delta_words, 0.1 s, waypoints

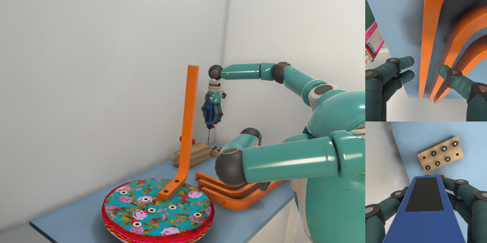R 168 481 1607, -2 100 3, 65 3 -76, 36, tips 0 -25 145, 12 28 146, -12 28 146. L 318 585 1166, 29 88 37, -78 -1 62, 34, tips 0 26 146, 12 -25 146, -12 -25 147. Base. Camera 663, 2 30 95, 100 -7 0

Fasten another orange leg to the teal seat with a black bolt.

R tipright 1 close 15t500529487i500477493m500476492 L right 2 down 6 away 2 open 1t500500500i500500500m500500500 B500500500
